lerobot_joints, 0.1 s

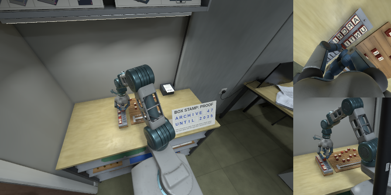R joints -11 -7 29 103 -10 45 115, 591 202 78, 0 12 -99, 1 -99 -12, 13, tips 0 -16 157, -23 0 97, 0 17 159, 15 0 128. Torso joints 578. Base. Camera 19 143 752, 68 -17 -71, -24 -97 0
{"j1.pos": -11.4, "j2.pos": -7.2, "j3.pos": 28.8, "j4.pos": 103.3, "j5.pos": -9.6, "j6.pos": 45.4, "j7.pos": 114.8, "grip.pos": 8, "thumb_x.pos": 0.0, "thumb_y.pos": -15.5, "thumb_z.pos": 157.5, "index_x.pos": -22.8, "index_y.pos": 0.0, "index_z.pos": 96.8, "middle_x.pos": 0.0, "middle_y.pos": 16.6, "middle_z.pos": 158.7, "ring_x.pos": 14.9, "ring_y.pos": 0.0, "ring_z.pos": 128.5, "t1.pos": 578.1, "forward.pos": 0.0, "left.pos": 0.0, "turn_left.pos": 0.0}

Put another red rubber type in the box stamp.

{"j1.pos": -11.5, "j2.pos": -7.5, "j3.pos": 29.6, "j4.pos": 103.8, "j5.pos": -8.4, "j6.pos": 44.1, "j7.pos": 114.1, "grip.pos": 0, "thumb_x.pos": 0.0, "thumb_y.pos": -10.4, "thumb_z.pos": 155.1, "index_x.pos": -23.5, "index_y.pos": 0.0, "index_z.pos": 98.4, "middle_x.pos": 0.0, "middle_y.pos": 8.6, "middle_z.pos": 155.0, "ring_x.pos": 18.1, "ring_y.pos": 0.0, "ring_z.pos": 125.5, "t1.pos": 578.1, "forward.pos": 0.0, "left.pos": 0.0, "turn_left.pos": 0.0}
